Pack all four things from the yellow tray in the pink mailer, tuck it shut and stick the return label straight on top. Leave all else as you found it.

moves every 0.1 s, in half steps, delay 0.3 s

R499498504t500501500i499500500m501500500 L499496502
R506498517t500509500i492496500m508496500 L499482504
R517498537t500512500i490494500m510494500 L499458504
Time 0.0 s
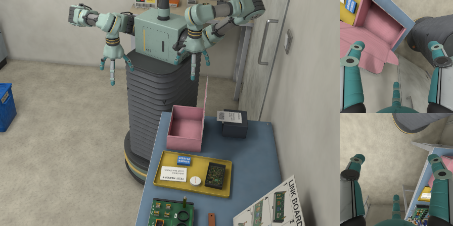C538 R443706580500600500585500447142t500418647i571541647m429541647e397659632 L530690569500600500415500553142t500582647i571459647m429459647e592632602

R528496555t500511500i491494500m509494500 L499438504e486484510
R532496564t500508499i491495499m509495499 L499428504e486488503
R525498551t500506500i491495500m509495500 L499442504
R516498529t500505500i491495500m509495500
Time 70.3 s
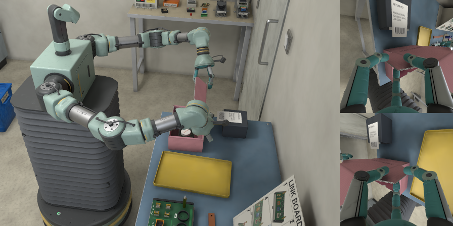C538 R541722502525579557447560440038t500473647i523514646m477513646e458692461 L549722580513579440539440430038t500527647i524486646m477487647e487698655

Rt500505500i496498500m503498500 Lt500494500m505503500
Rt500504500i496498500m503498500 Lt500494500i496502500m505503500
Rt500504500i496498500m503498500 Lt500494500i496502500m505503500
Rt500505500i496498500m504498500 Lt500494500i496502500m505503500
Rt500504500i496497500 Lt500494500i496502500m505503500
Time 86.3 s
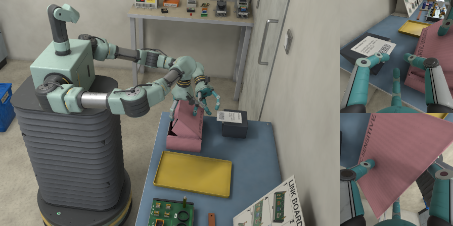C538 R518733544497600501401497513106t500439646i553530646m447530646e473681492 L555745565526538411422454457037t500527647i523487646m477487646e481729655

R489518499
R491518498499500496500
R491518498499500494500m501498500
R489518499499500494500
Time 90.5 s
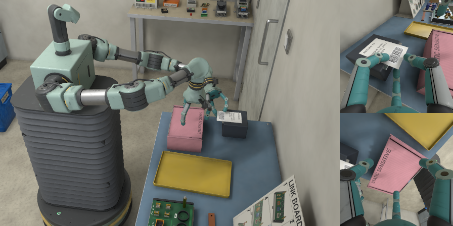C538 R532725528498600500401498513111t500436647i555531647m445532647e472674493 L565746562526537411422453458037t500527647i523487646m477487646e485726645

hold
hold
hold
R496498501
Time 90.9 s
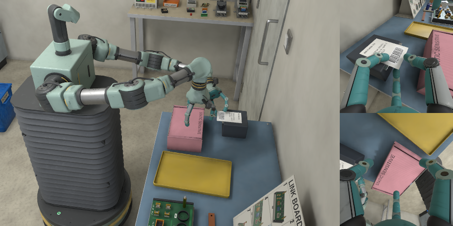C538 R534725527500600500401500513111t500436647i555531647m445532647e472674493 L565746562527537411422454457037t500527647i523487646m477487646e485726645

hold
R497498503
R496498501
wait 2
Rt500506500i495497500m505497500 Lt500495500i496502500m504502500
Rt500513500i489494500m510494500
Ri489494500m510494500 Lt500495500m504502500
Ri489494500m510494500 Lt500495500i496502500m504502500
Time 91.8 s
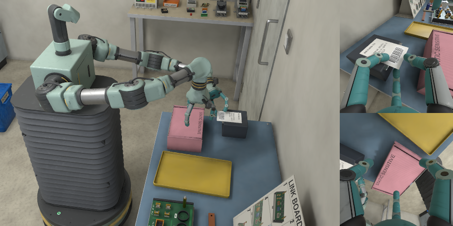C538 R534725527500600500401500513111t500437647i555531647m445532647e472674493 L565746562527537411422454457037t500527647i523487646m477487646e485726645

Rt500503500i489494500m510494500 Lt500495500i496502500m504502500
Rt500503500i489494500m510494500 Lt500495500i496502500m504502500
Rt500505500i490494500m510494500 Lt500495500i496502500m504503500
Rt500510500i490494500m511494500 Lt500495500i496502500m504503500
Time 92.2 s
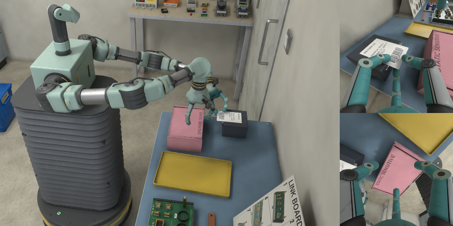C538 R534725527500600500401500513085t500449647i543525647m456525647e472674493 L565746562527537411422454457026t500520647i519489646m482489647e485726645

Rt500512500i490494500m511494500 Lt500495500i496502500m504503500
Rt500512500i490494500m511494500 Lt500495500i496503500m505502500
Rt500512500i490494500m511494500 Lt500495500i496503500m505502500
Rt500512500i496498500m505497500 Lt500495500i496503500m505502500
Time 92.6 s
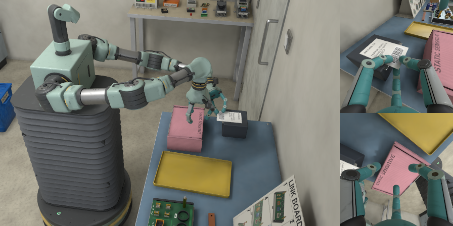C538 R534725527500600500401500513061t500456647i531518647m468518647e472674493 L565746562527537411422454457015t500514647i514491647m486492647e485726645

Rt500512500i496498500m505497500 L496498501t500494500i495502500m505503500
Rt500503499i495497498m505497498 Lt500494500i495502500m505503500
Rt500501500i499500500m501499500 Li494502499m506504499
Rt500502499i498499499m502499499 Lt500496498i495502499m503502498
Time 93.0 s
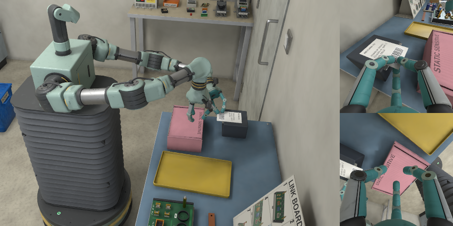C538 R534724527500600500401500513037t500471647i522512647m478513647e472674493 L565745562527537411422453457006t500510647i511495647m491494647e485726645

Rt500506499i496497498m505497498 Lt500493496i494503496m507505495
Rt500500501i501500500m500500501 Lt500491495i491504495m510506494
Rt500499500i500500501m501500500 L496500499i492503495
Rt500500501i502502502m497502502
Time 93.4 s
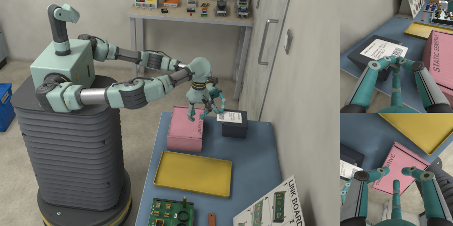C538 R534724527500600500401500513030t500475646i519511646m481511646e472674494 L565745563527537411422453457002t500508649i509496648m491495648e485726645

Ri501501501 L494498500
Rm498501500 L490486500
L484470502
L480452503502500500500
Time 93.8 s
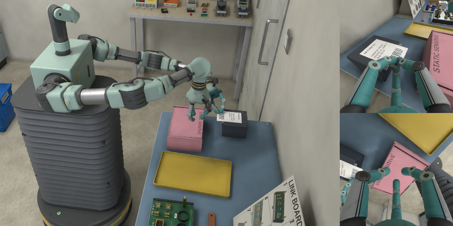C538 R534725527500600500401500513028t500477646i519511647m482511646e472674494 L565745562527537411422453458000t500507648i508497647m493495647e485726645

L476436504502500500500m507508495
L478422501504502499500t500495497i495502497m505507496
L477416498508502500500m505506496
L463414491510504500500
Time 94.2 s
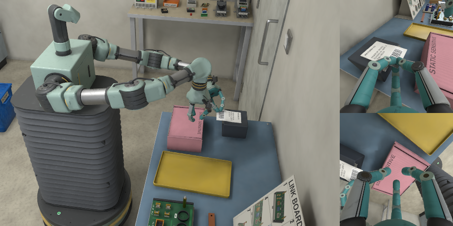C538 R534725527500600500401500513029t500478647i519511647m481511646e472674493 L563740563527537411422454457000t500506647i507497646m494494648e484724649

L438426484512504499500
L407452474512504499500i495502498
L387474466512504499500
L373492464512504499500
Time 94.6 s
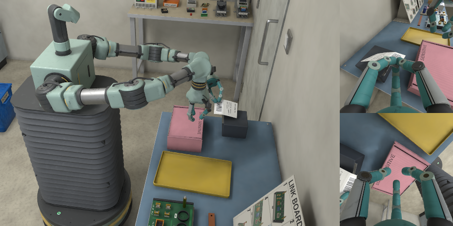C538 R534725527500600500401500513029t500478647i519511647m481511646e472674493 L558726562526541413422456456000t500506647i507497646m493494647e485715654

L373496462512504499500
L371498460512504499500
L377498461510504500500
L391498467510504500500
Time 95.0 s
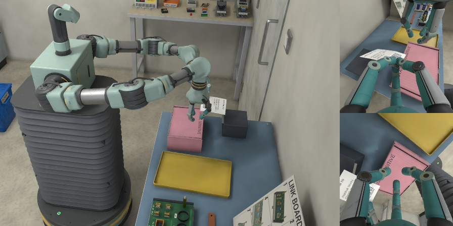C538 R534724527500600500401500513029t500478647i519511647m481511646e472674493 L538722557525548416420460454000t500506647i507497646m493494647e483711662

L416498476508502500500
L449498484
hold
hold
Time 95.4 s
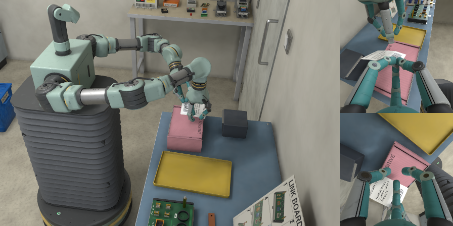C538 R534725527500600500401500513029t500478647i519511647m481511646e472674494 L518722551524553419419464453000t500506647i507497646m493494647e483708664

hold
hold
hold
L498516500500502500500
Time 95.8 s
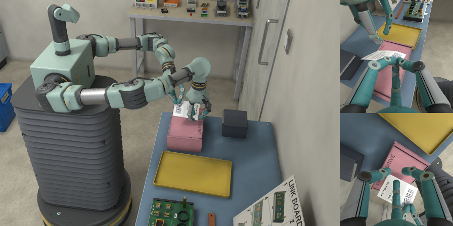C538 R534725527500600500401500513029t500478647i519511647m481511646e472674494 L514723550523554419419465453000t500506647i507497646m493494647e483708663

R499498502 L500532500
R505506519500500494500 L500546500
R512514540500500490500 L500542498
R518524557499500486500 L498536499
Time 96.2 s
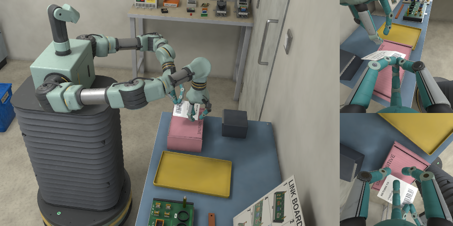C538 R534725527500600500401500513029t500478647i519511647m481511646e472674494 L514724550523554419419465453000t500506647i507497646m493494647e483709663

R520528563499500486500 L498530499
R517534553499500486500 L498526500
R512538540500502490500 L498526500
R508540523500502492500 L496524499
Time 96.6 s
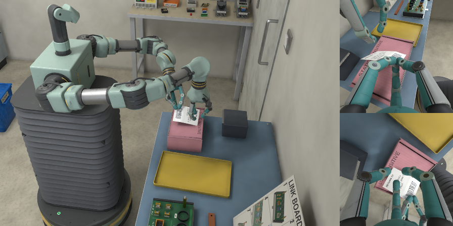C538 R537728534506600499401506513029t500478647i519511647m481511646e474677498 L514732550522554419419465454000t500506647i507497646m493494647e482714664

R503536512 L495522497
R499524502
R498510499 L498504499
hold
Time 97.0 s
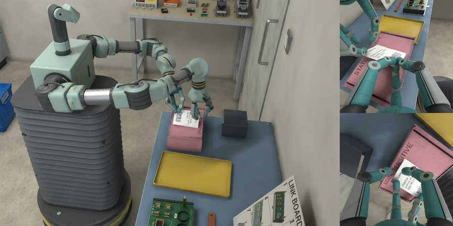C538 R540735541512599498402512513029t500478647i519511647m481511646e475682501 L514737550522554419419465454000t500506647i507497646m493494647e481717664

hold
hold
R495504497 L498498499
R490516494500498502500
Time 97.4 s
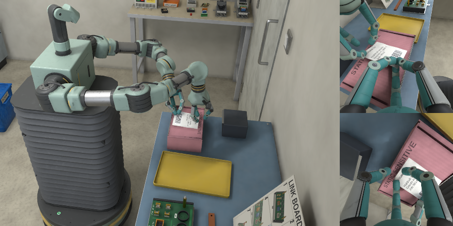C538 R540737541512599499402512513029t500478647i519511647m481511646e475683500 L514738550522554419419465454000t500506647i507497646m493494647e481718664

R488526493
R487528491
R490524494
R495516495
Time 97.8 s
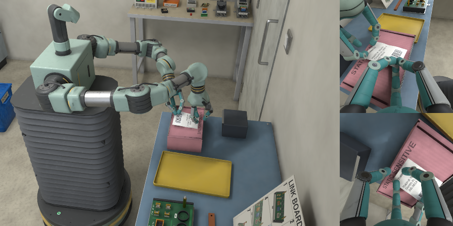C538 R539740541511599499401511513029t500478647i519511647m481511646e475685499 L514738550522554419419465454000t500506647i507497646m493494647e481718664

R496514499m500500501
R498510499i501501501m500501501
Lt500494497i494502497m506507496
Li494503496
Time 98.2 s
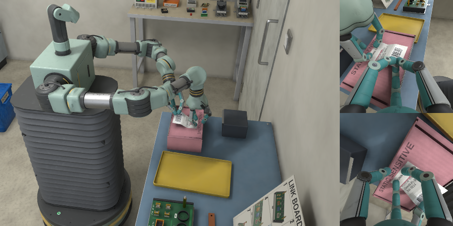C538 R538742540512599499401512513028t500478647i519510646m480510646e475686498 L514738550523554419419465454000t500506647i507497646m493494647e481718664

R498508499i502502502m500502502 Li495502497m505506496
Lt500495498
hold
Ri502503502m499503502
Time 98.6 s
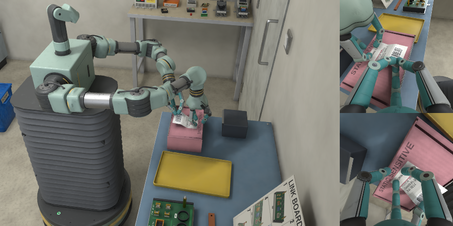C538 R538742540511599499401511513028t500478647i519510646m481510646e475686498 L514738550522554419419465454000t500506647i507497646m493494647e481718664

Lt500497499i497501499m503503499
R497508497 Lt500500499i500501500m501500500
Rm499503501 Lt500502500i501499500m499499500
R497506497 Lt500503500i502499500m498499500
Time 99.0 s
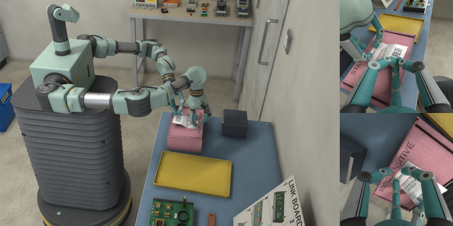C538 R538742540511599499401511513028t500478647i519510646m481510647e475686498 L514738550522554419419465454000t500506647i508496646m493494647e481718664

Ri502503502 Lt500504500i503498500m496498500
Ri503503502m499504501 Lt500508500i507496500m493497500
Lt500508500i505496500m492497499
Lt500506499m492498498
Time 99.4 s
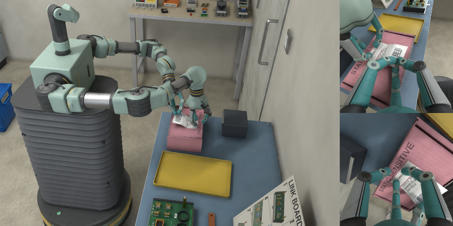C538 R538742540511599499401511513028t500478647i519511647m481511647e475686498 L514738550522554419419465454005t500509647i509495647m491493648e481718664

hold
Rm499503501
Ri505503501 L494498501m498501499
L491498504m499502499
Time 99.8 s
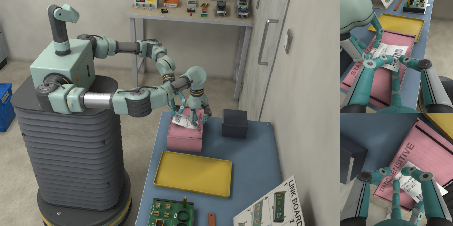C538 R538742540511599499401511513028t500478647i518512647m481511647e475686498 L514738550522554419419465454020t500517647i514492647m483489646e481718664

L487498507m499503500
Ri505502502 L484496510m500503500
Ri505500502 L482496511m500504500
L483496513m501504500
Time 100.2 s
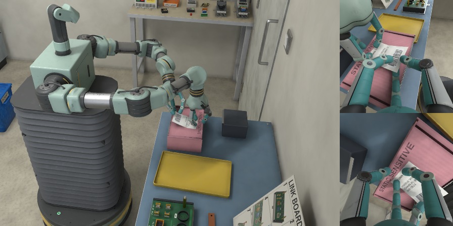C538 R538742540511599499401511513029t500478647i519513646m481512647e475686498 L513738550523554419419465454020t500517646i514492647m483489646e480718664

R500506498i505498502m498500501 L480494519500500502500m502502500
L478492528m503500500
Ri505497502m498499501 L475484548m502499500
Ri505497501 L475474572
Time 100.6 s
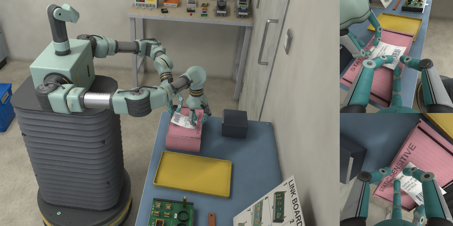C538 R538742540511599499401511513030t500478647i519514647m481513647e475686498 L510738553523554419419465454019t500517646i514492647m483492646e479718667

Rm498499500 L474464593
Ri505497501m498499500 L474460603
Rm498498500 L477460598
R499504496i504497501 L481466581
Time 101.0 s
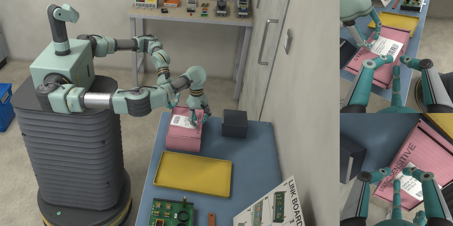C538 R538742540511599499401511513030t500478647i520512647m481513647e475686498 L506734565522555419419464454018t500517646i514492647m485491646e473715678

Ri503497501 L487476555
R499506496 L492488527
hold
hold
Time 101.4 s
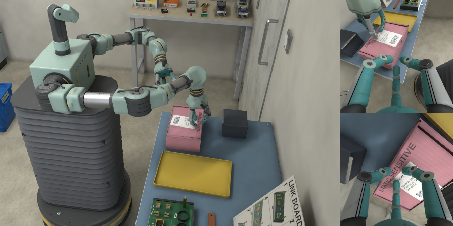C538 R538742540511599499401511513030t500478647i521511647m480511647e475686498 L503728580522554419419464454018t500517646i514492647m485491646e463710691

hold
Ri502499502
Ri502500502
Rm500500501
Ri502500501 L501500496
Rm501500500
R500506498i502501501
L500498498
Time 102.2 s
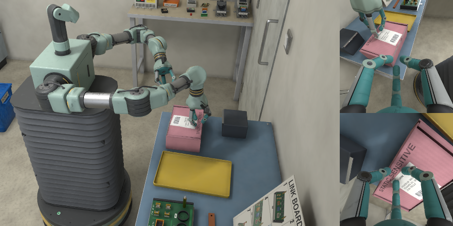C538 R538742540511599499401511513029t500478647i520510647m479511647e475686498 L503728581522555419419464454018t500517646i514492647m485491646e462710692

Rm501500500
Ri501501501
hold
R500506498498500499500
R500508500498498499500m501500500
R498508500498494500500
R498508500500492500500
